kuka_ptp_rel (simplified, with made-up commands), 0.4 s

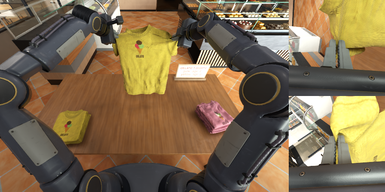R joints -25 26 -25 66 22 36 75, 689 -159 1331, 80 34 -50, -57 17 -80, 4. L joints 9 31 43 63 -52 47 -60, 689 149 1343, 81 -20 -54, -57 -12 -81, 4. Torso joints 581. Base. Head 0 49. Camera 51 0 1592, 66 0 -75, 0 -100 0

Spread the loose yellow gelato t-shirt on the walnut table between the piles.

R: PTP_REL {A1 8.81, A2 11.59, A3 7.16, A4 -11.52, A5 6.88, A6 -7.36, A7 -8.16}
R: GRIP(3.5)
L: PTP_REL {A1 -2.84, A2 11.38, A3 -2.12, A4 -10.78, A5 -6.90, A6 -9.04, A7 -1.33}
L: GRIP(0.0)
